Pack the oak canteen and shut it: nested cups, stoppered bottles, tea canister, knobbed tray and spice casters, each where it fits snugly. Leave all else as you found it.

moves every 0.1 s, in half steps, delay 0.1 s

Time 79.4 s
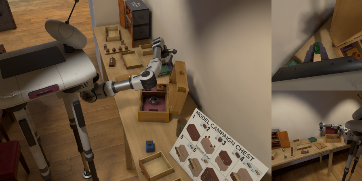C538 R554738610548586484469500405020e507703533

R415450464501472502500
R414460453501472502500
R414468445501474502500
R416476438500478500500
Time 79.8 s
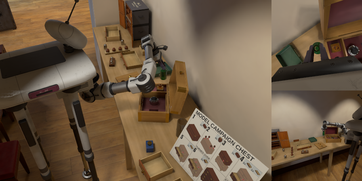C538 R536728602551586495491500400020e503698519

R417486434500480500500e459482414
R418500436499484502500e456484417
R427522446499488502500
R441542460501490502500
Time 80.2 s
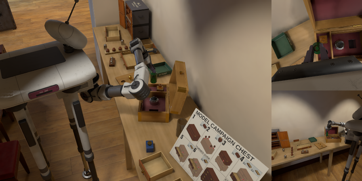C538 R518726588551586502504500400020e495695501

R464550477501494502500
R483544490501496502500
R495528497
hold
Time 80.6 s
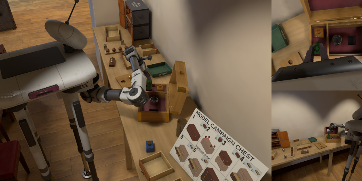C538 R512736584550586505509500400020e492700493

hold
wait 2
R500500500499500498500
R499504498
R499508496501500498500
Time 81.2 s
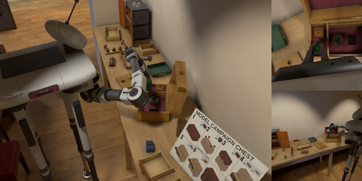C538 R512736584551586504509500400020e492701493

R499510496
R499510498
R500510500
R500510500
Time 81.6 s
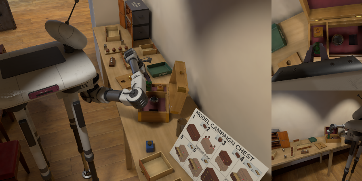C538 R512738583551586505509500400020e492702492

R500510500
R500510500
R500510500
R499510498
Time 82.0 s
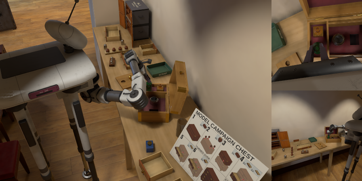C538 R512741583551586505509500400020e492703491

R499510498
R500510500
R500510500
R498510501
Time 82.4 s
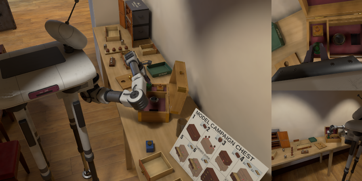C538 R512743583551586505509500400020e492704491

R498510501
R500510500
R500510500
R500508500
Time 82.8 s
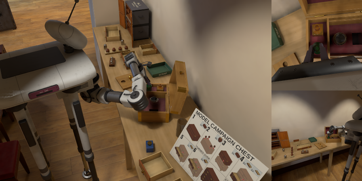C538 R512746583551586505509500400020e493705491

R500508500
R500510500
R500512500
R500510500
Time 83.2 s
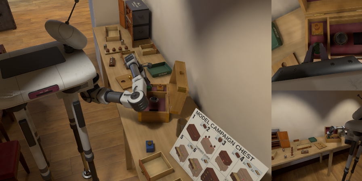C538 R512748583551586505509500400020e493706491

R498510501
R498510501
R500510500
R500506500
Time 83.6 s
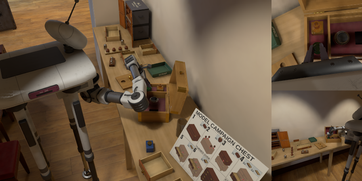C538 R512750583551586505509500400020e493707491

R499502498
hold
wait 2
R501500502500500500510
hold
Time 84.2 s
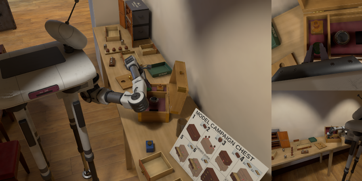C538 R512751583551586505509500400020e493707491

R500500500
hold
hold
hold
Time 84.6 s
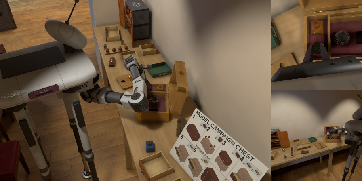C538 R512751583551586505509501400030e493707491

hold
hold
R494478500
R487456504500498500500
R473450522500494500500
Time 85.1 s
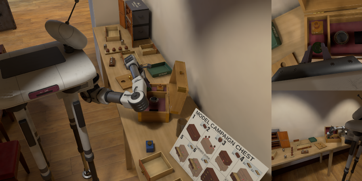C538 R511748583551586505509500400030e493706491

R459458545500488500500
R446470567498484501500
R440484581498480501500
R438492590500478500500e533476597
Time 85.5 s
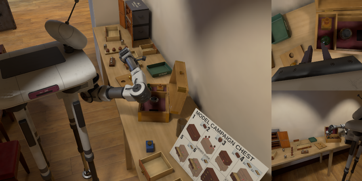C538 R501740594551586509519500402030e496699500

R441498593502476499514e527482598
R441504593500476500500e522482600
R440508591500474500500e515488600
R439508594500472500500
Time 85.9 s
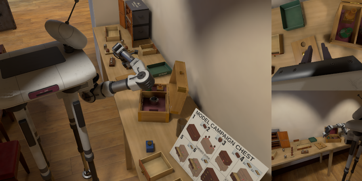C538 R488740614548586518536499407038e502694521

R439510594500470500500
R441512593500470500500
R441514593502470501500
R441514593502470501500
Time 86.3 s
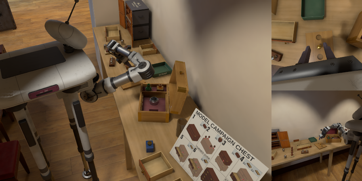C538 R475742635544586528555499417044e503693543

R441514593500470500500e496532597
R441516593500470500500e496550599
R441518593500472500500e488542593
R443516593502472499500
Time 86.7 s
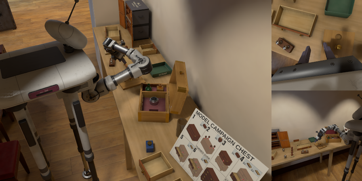C538 R462745655536586536572499431044e502698564

R443516593502472499500
R443518593501472502500
R443520593501474502500
R445522592502476499500
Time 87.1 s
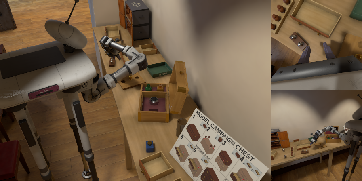C538 R450749675527586543585500447044e496703582

R449526591502476499500
R454528588502480499500
R461532582502482499500
R472532564500486500500
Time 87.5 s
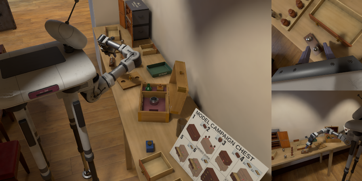C538 R439755695521586547592499461044e487707597

R487528543501492502500
R498516521
hold
hold
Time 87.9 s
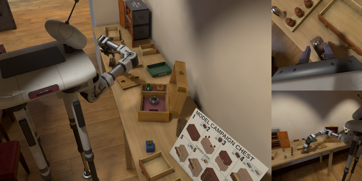C538 R436760703518586548594500466044e482712604

hold
hold
R503516510500498500500
R505532519
R506538523
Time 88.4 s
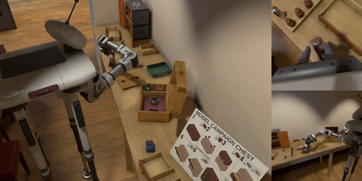C538 R436761703518586548594500466044e482712604

R505532519
R503518512502500499500
R501506504
hold
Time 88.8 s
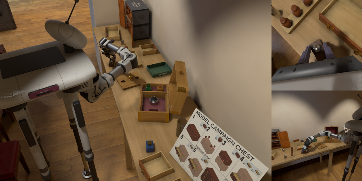C538 R438767707517586548594500467044e480716606

R500500500500500500460
R500500500500500500460
R500500500500500500460
R500500500500500500461
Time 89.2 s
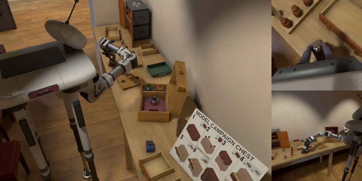C538 R437767707517586549594500467032e480716606

hold
hold
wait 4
R501476498
R505448495500502500500
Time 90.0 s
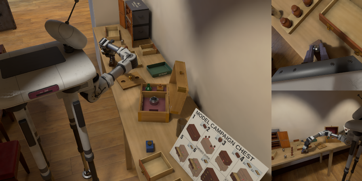C538 R438767707518586549594500467021e480716606

R518428476500506500500
R535426455500510500500
R550434434500514500500
R559448421498516501500
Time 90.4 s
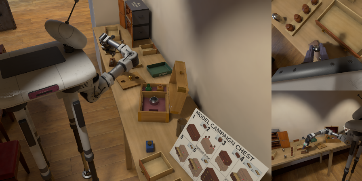C538 R441754702519585548593500463021e483709601

R563460414498516501500
R565466411498516501500
R566472411500518500500
R568478408500520500500
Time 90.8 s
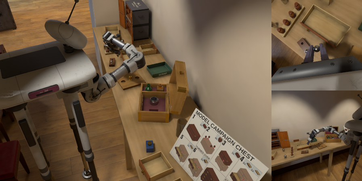C538 R454744684525586546588500452021e494702585

R570482408498520501500
R570482408498520501500e533496410
R568484408498520501500e529500409
R567488406498522501500
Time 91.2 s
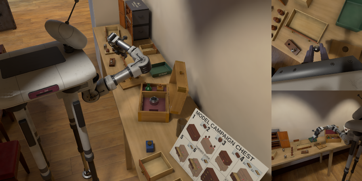C538 R469740664531585542580500440021e502700566

R569488406500522500500
R569488406500522500500
R569488406498522501500
R568488408498520501500
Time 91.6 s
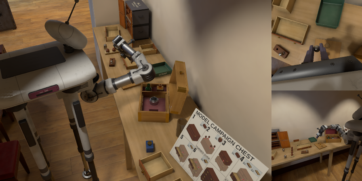C538 R483737644537585536570500428021e506700545

R568490408500520500500
R567490406500520500500e493518407
R567490406500520500500
R567492406500520500500
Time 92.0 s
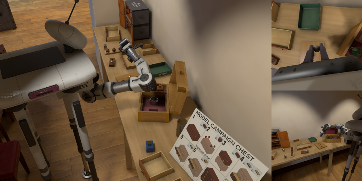C538 R498735624542586530558500419021e505702523

R567494406498518499500
R568494408498518499500
R568498408500518500500
R568502408500516500500
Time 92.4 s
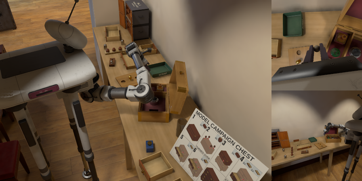C538 R512733603546586524546500411021e500706503

R563508412500514500500
R555516420500512500500e469538440
R539526446500508500500e479534460
R523530471
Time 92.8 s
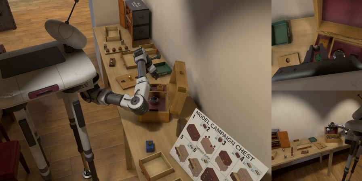C538 R526735584548586519537500407021e492713487

R507520490498502499500
R501508498
R500500500500500500500
hold
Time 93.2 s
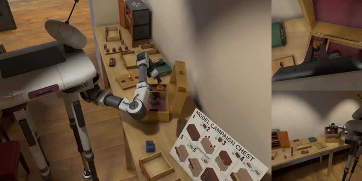C538 R529739580549586517535499406021e490715484

hold
hold
R501500502
R505502505
R510502506
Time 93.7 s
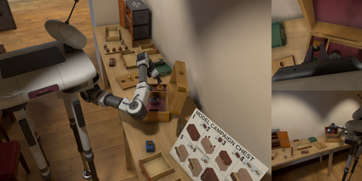C538 R529739580548586518535500406021e490716484

R510502506
R507504504
R507506504
R507508502
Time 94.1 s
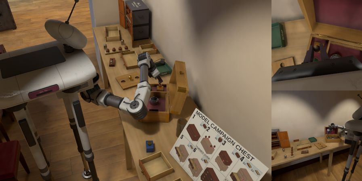C538 R531740582548586518535500406021e491716485

R502510501
R500510500
R500510500
R500512500
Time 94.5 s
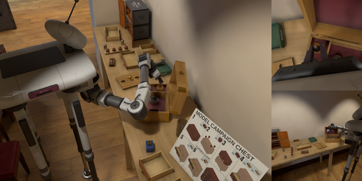C538 R532742582548586518535500406021e492717486

R500512500
R500508500
hold
hold
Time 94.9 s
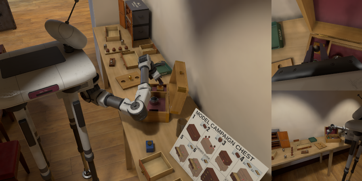C538 R532744582548586518535500406021e492718485

hold
R500500500502500499511
hold
R500500500500500500500
hold
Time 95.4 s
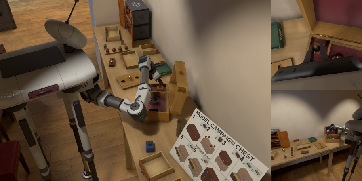C538 R532744582548586518535500406021e491718485

hold
hold
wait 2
R500486500
R500474500
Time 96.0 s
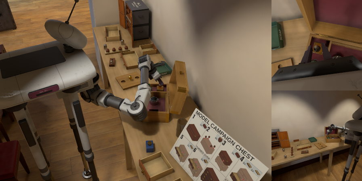C538 R532744582548586518535500406032e491718485

R502470499
R502474501
R502484501
hold
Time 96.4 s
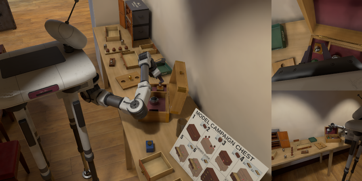C538 R532738582548586518535500406032e492715486

hold
R500500500500500500469
hold
hold
hold
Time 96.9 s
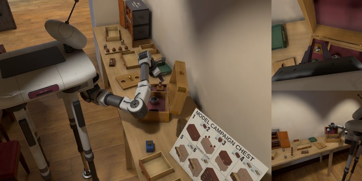C538 R532738582548586518535500406025e492715486

hold
hold
R500502500
R500512500
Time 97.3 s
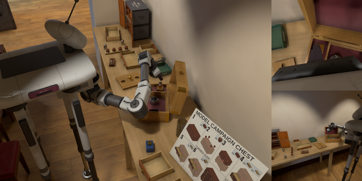C538 R532738582548586518535500406000e492715486

R500520500
R502524499
R502522501
R502526501
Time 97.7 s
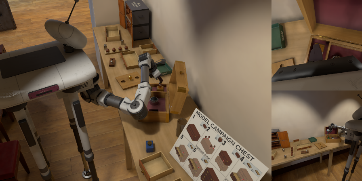C538 R532741582549585518535500406000e492716486

R505534503
hold
hold
hold
R504534501
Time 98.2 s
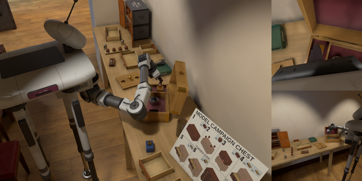C538 R532741582550584519535500406000e492717485

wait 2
R505510503
R502488506
R486468523499496502500
R462456542500492500500
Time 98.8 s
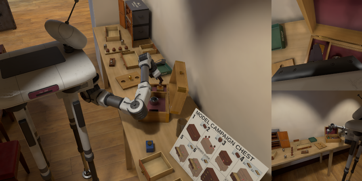C538 R533740583549586518535500406000e492716486

R440468560500488500500
R430486576498484501500
R423498582498482501500
R421504582501482502540e533488572
